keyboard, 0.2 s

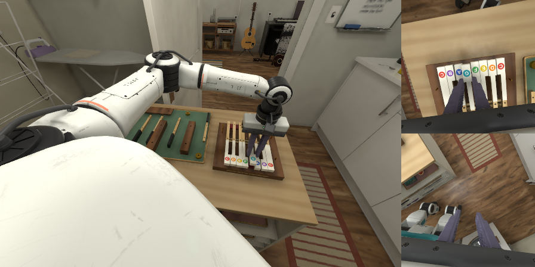R 372 274 -138, 0 100 1, 66 0 -75, 40. L 202 450 357, 0 100 0, -98 1 18, 21. Base. Head 48 44. Camera 1349, 0 70 72, 100 0 0

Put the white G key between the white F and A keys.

L> a1 f2 x21
